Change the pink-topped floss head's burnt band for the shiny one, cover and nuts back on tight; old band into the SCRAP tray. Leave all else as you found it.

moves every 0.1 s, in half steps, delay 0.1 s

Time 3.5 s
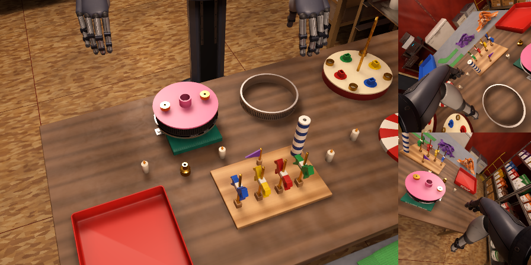C549 R437652466500600500516500401096t515488623i521606624m504606625r487607622l472604602e385607555 L558647454500600500484500599096t515512623i521394624m504394625r487393622l472396602e611633524

hold
B503500506
B511500521
R503500497 L503502499 B520501539
B526501552
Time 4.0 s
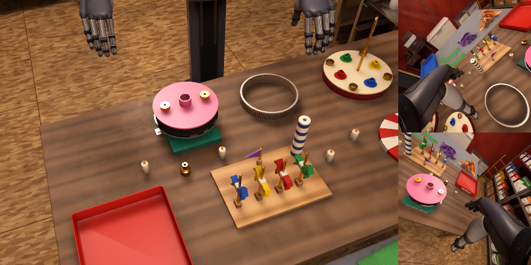C549 R442651461500600499520499402096t515488623i521606624m504606625r487607622l472604602e387607550 L563646454500600500480500598096t515512623i521394624m504394625r487393622l472396602e613633524

L511506494 B528501555
B526501550
B519501537
L494494504 B509500517
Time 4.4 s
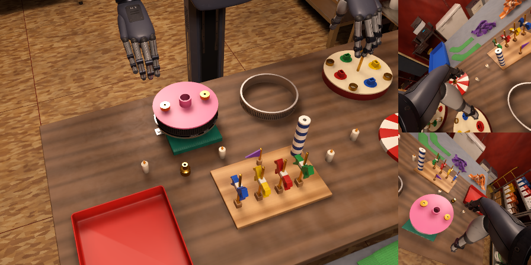C549 R469652440500600500535500406096t515488623i521606624m504606625r487607622l472604602e399606521 L590647452500600500465499594096t515512623i521394624m504394625r487393622l472396602e627633531

R493498506 L490496502
hold
hold
hold
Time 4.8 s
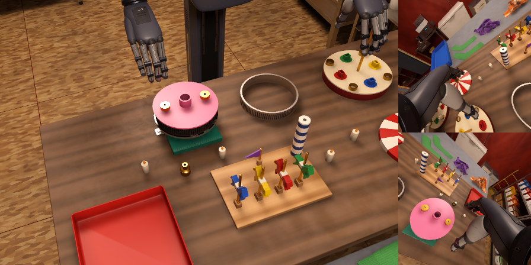C549 R470651440500600500536500407096t515488623i521606624m504606625r487607622l472604602e401606515 L591646453500600500464500593096t515512623i521394624m504394625r487393622l472396602e629633532

L505502498
hold
hold
hold
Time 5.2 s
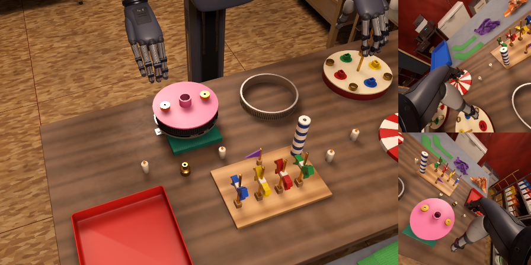C549 R471652439500600500536500407096t515488623i521606624m504606625r487607622l472604602e401607516 L591647452500600500464500593096t515512623i521394624m504394625r487393622l472396602e629633532

hold
hold
Rr500499500
Ri501500500m501500500r500482501l500495503
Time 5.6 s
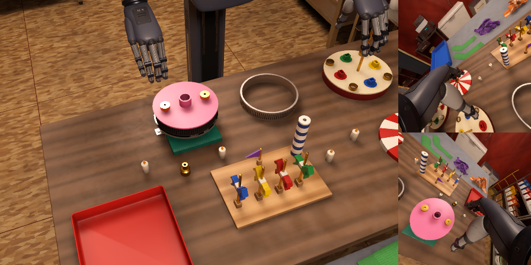C549 R471652439500600500536500407096t515488623i521606624m504606625r487607622l472604602e401607516 L591647452500600500464500593096t515512623i521394624m504394625r487393622l472396602e629633532

Ri502500500r501452490l503467506
Ri502500500m502500500r502438461l507440489
Rr502456449l507443460
Rl502471455
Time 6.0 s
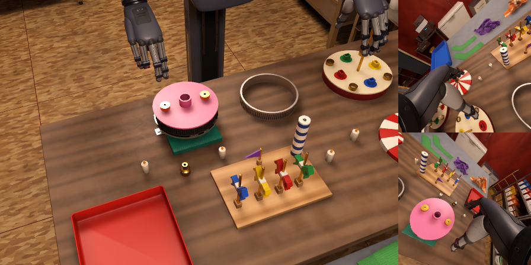C549 R471652439500600500536500407096t515488623i523605624m506606625r489547598l477555601e401607516 L591647452500600500464500593096t515512623i521394624m504394625r487393622l472396602e629633532

Rr501498481
Rl500501489
Rr500500495l501500495
hold
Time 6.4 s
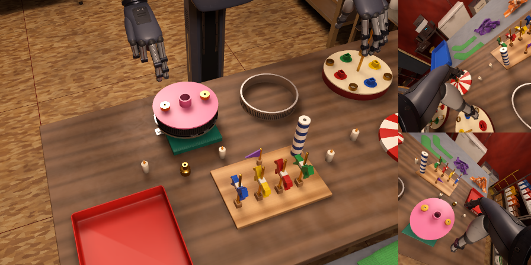C549 R471652439500600500536500407096t515488623i523606624m506606625r490540568l478539562e401607516 L591647452500600500464500593096t515512623i521394624m504394625r487393622l472396602e629633532

R496500500500502500500r500500499
R487500499501506498500
R480502500502508496500
R474502499502510496500e488510512
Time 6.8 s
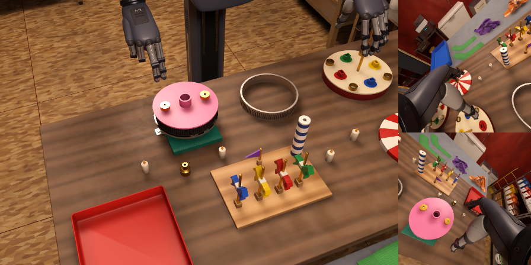C549 R469652439501600500534500406096t515488623i523606624m506606625r490540566l479539559e401607516 L591647452500600500464500593096t515512623i521394624m504394625r487393622l472396602e629633532

R470504499502512495500e486510516
R467506500502514495500e484516517
R462510501503518493500e482524516
R460512502505520494500e482526516
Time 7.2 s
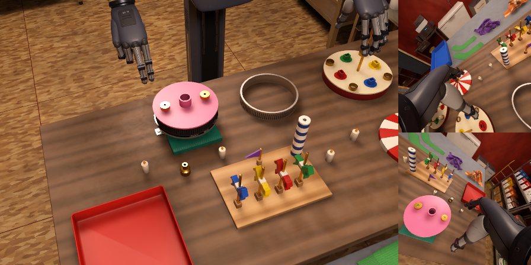C549 R463653439505600502525500403096t515488623i523606624m506606625r490540566l479539559e398610519 L591647452500600500464500593096t515512623i521394624m504394625r487393622l472396602e629633532

R460514502506520492500e479530517
R462518502507520490500e480534515
R463522503507520490500
R468528503508520488500e482542510
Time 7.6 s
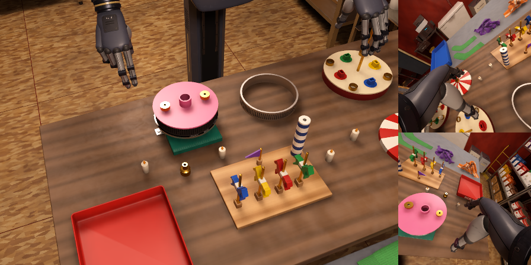C549 R454656440513599505510503401096t515488623i523606624m506606625r490540566l479539559e393617522 L591647452500600500464500593096t515512623i521394624m504394625r487393622l472396602e629633532

R476530505510520487500e486546502
R483534503510518487500e487550501
R490536502509518489500e492550494
R499536502511516490500e494552489
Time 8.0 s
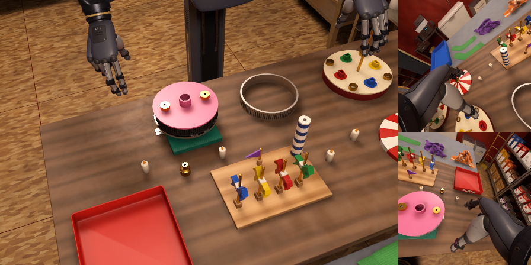C549 R450663441524597509496510401096t515488623i523606624m506606625r490540566l479539559e390627524 L591647452500600500464500593096t515512623i521394624m504394625r487393622l472396602e629633532

R510536502512514488500e499550482
R520534500511512490500e502548477
R528532497512510492500e508544468
R535528496511508494500e512540464
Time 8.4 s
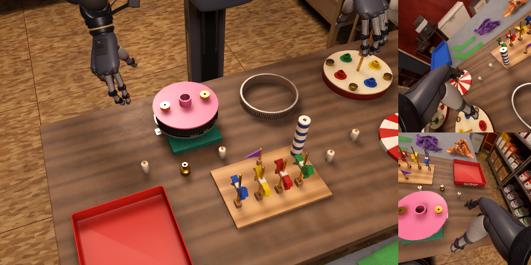C549 R453671441533593514487519403096t515488623i523606624m506606625r490540566l479539559e389637520 L591647452500600500464500593096t515512623i521394624m504394625r487393622l472396602e629633532

R541524497509506495500e517536462
R546518495507506499500e521526459 Le499500502
R549512494506504501500e525516454 Le499500502
R551506494505504504500e526508452
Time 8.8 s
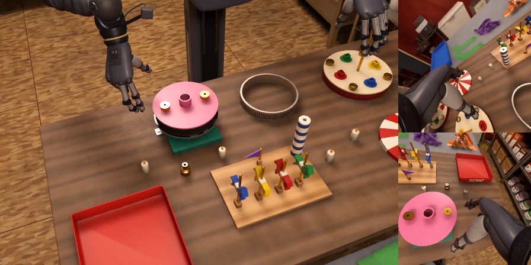C549 R462675440536591519483526405096t515488623i523606624m506606625r490540566l479539559e393645512 L591647452500600500464500593096t515512623i521394624m504394625r487393622l472396602e629633532

R550502496504504506500e530502454 Le499498502
R546498495502504510500e528492453
R539492496500504511500e530484459 Le500500500
R535492496499504513500e527478464 Le500500500
